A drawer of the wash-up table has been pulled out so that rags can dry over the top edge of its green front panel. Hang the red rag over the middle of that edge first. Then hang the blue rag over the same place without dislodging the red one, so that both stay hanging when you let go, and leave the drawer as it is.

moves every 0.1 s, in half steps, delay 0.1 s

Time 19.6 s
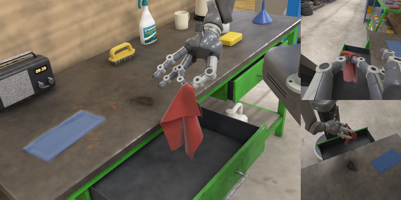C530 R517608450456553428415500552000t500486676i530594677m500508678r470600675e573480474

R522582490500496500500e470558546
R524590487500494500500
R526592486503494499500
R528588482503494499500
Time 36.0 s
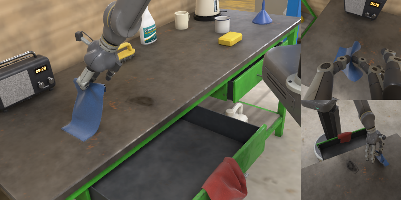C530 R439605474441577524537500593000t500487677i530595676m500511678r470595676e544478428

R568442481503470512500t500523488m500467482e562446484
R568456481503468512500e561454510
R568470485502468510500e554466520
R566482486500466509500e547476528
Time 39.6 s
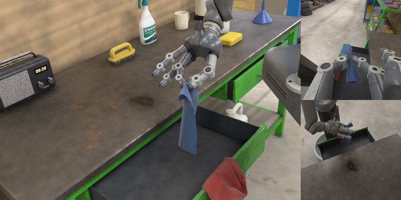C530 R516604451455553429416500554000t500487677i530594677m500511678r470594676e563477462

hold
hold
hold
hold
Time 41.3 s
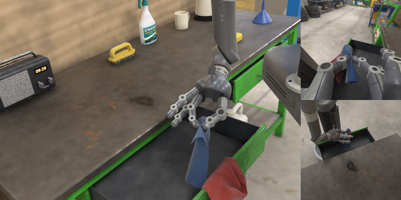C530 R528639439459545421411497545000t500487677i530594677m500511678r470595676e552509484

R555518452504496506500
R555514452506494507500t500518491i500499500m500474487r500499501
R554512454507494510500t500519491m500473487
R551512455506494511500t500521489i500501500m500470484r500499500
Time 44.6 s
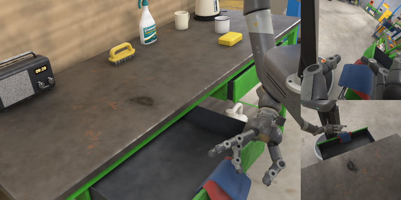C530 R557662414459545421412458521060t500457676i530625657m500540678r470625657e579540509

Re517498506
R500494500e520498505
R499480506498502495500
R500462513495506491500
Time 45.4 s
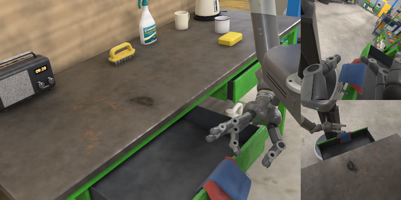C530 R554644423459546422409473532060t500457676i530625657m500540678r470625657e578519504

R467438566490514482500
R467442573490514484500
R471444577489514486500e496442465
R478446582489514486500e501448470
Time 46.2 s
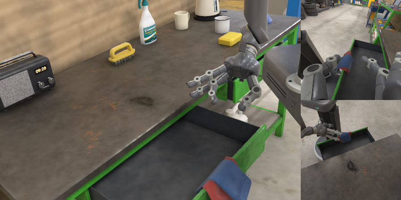C530 R546620455454546424414496551060t500457676i530625657m500540678r470625657e579491488

R501466555495508496500e517484492
R502476538496506498500
R502488521
hold
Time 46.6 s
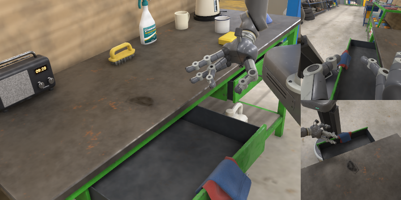C530 R546615464451546426416500555060t500457676i530625657m500540678r470625657e582488487

hold
hold
hold
hold
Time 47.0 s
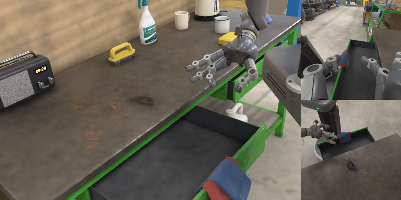C530 R546615464451546426416500555060t500457676i530625657m500540678r470625657e582489487

hold
hold
hold
hold
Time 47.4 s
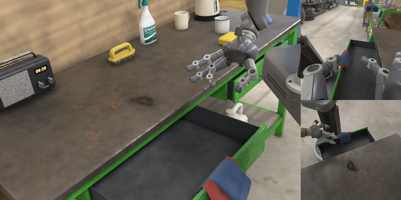C530 R546615464451546426416500555060t500457676i530625657m500540678r470625657e582489487

hold
hold
hold
hold
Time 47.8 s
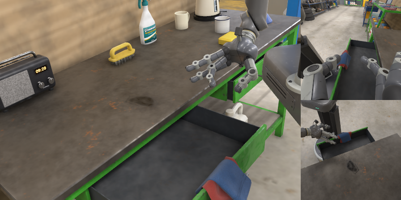C530 R546615464451546426416500555060t500457676i530625657m500540678r470625657e582489487

done
